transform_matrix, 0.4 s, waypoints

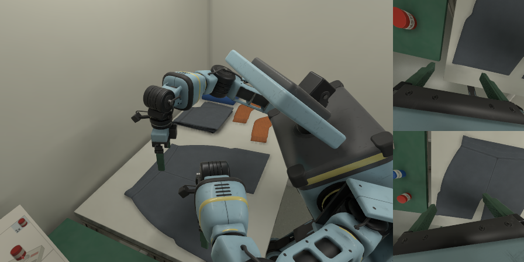R 560 -35 274, 2 0 -100, -1 -100 0, 109. L 398 157 157, 1 1 -100, -39 -92 -1, 106. Base. Camera 405 675 839, 5 -83 -55, -100 -5 -2
right matrix: 1.000 -0.014 0.015 0.560 -0.014 -1.000 -0.001 -0.035 0.015 0.001 -1.000 0.274; gripper: 0.109
left matrix: 0.920 -0.391 0.007 0.398 -0.391 -0.920 0.012 0.157 0.002 -0.013 -1.000 0.157; gripper: 0.106
base: 0.000 0.000 0.000

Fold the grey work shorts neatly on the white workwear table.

right matrix: 0.983 -0.154 0.095 0.618 -0.152 -0.988 -0.024 -0.067 0.098 0.009 -0.995 0.222; gripper: 0.087
left matrix: 0.920 -0.391 0.007 0.396 -0.391 -0.920 0.012 0.154 0.002 -0.013 -1.000 0.148; gripper: 0.091
